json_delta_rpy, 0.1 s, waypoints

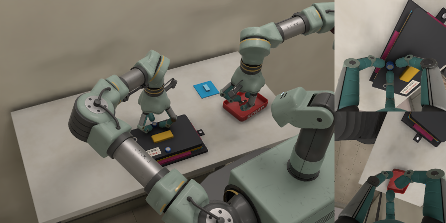R 371 -148 120, 0 0 -100, 99 -16 0, 9, tips 0 0 147, 17 9 108, -16 10 108. L 508 82 40, 0 0 -100, -67 -74 0, 27, tips 0 22 132, 18 -11 132, -18 -11 133. Base. Camera -311 568 1081, 58 -38 -72, -53 -85 1

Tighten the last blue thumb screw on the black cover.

{"right": {"position": {"x": -0.5, "y": 0.4, "z": 0.5}, "rotation": {"roll": -0.1, "pitch": 0.1, "yaw": 0.0}, "thumb": {"thumb_x": 0.0, "thumb_y": -0.4, "thumb_z": 0.2}, "index": {"index_x": -0.7, "index_y": 0.0, "index_z": 0.0}, "middle": {"middle_x": -0.1, "middle_y": 0.1, "middle_z": -0.1}}, "left": {"position": {"x": -0.3, "y": 0.4, "z": 0.6}, "rotation": {"roll": 0.0, "pitch": 0.0, "yaw": 2.3}, "thumb": {"thumb_x": 0.0, "thumb_y": -0.1, "thumb_z": 0.0}, "index": {"index_x": 0.1, "index_y": 0.0, "index_z": -0.1}, "middle": {"middle_x": 0.2, "middle_y": 0.2, "middle_z": -0.1}}, "base": {"forward": -0.1, "left": 0.1, "turn_left": 0.0}}
